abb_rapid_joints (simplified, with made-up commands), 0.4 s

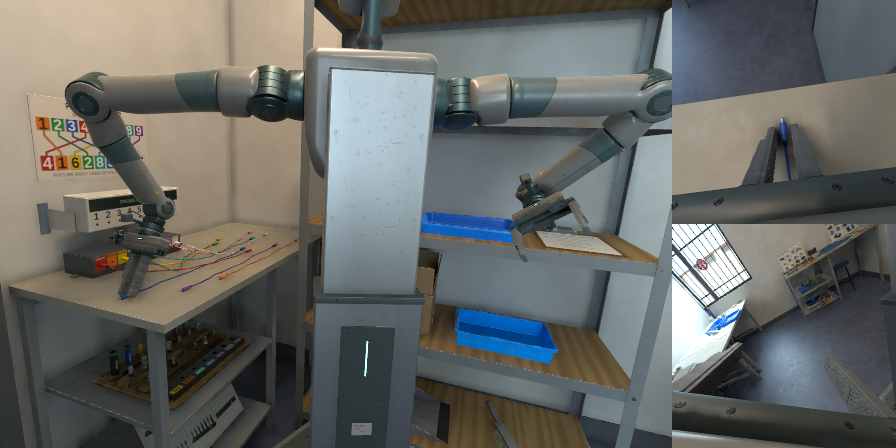R joints 70 111 -134 136 -84 94 -101, -118 -427 1048, -89 31 -33, 45 66 -60, 128. L joints 58 91 -123 109 -116 61 9, 104 641 816, -46 19 -87, 39 92 0, 22. Torso joints 849. Base. Camera -889 128 1235, 98 -7 -20, -6 -100 4
T_ROB_R: MoveAbsJ [69.6,110.9,-134.3,136.3,-83.6,93.6,-101.1], v10, fine, tool0;
T_ROB_R: g_MoveTo 128.0;
T_ROB_L: MoveAbsJ [58.1,90.7,-122.6,109.3,-115.6,60.7,8.9], v10, fine, tool0;
T_ROB_L: g_MoveTo 22.3;
Set_torso [849.3];
Set_base [0.0,0.0,0.0];

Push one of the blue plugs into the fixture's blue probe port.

T_ROB_L: MoveAbsJ [58.1,90.6,-122.6,109.2,-115.5,60.7,8.8], v10, fine, tool0;
T_ROB_L: g_MoveTo 0.3;
